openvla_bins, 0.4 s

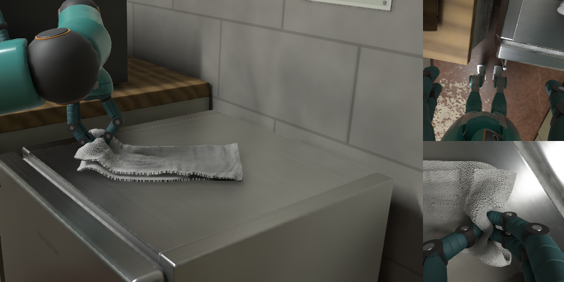R -223 3 1036, 4 94 34, -100 5 -2, 1, tips 0 -19 143, 12 0 144, -12 -1 145. L -427 -178 1040, -4 94 34, 74 25 -63, 126, tips 0 75 145, 12 -74 147, -12 -74 147. Camera 1256, 3 -94 -34

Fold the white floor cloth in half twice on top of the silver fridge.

98 113 121 128 128 128 0 128 128 128 128 128 128 128 128 128 128 128 128 128 128 128 255 128 128 128 128 128 128 128 128 128
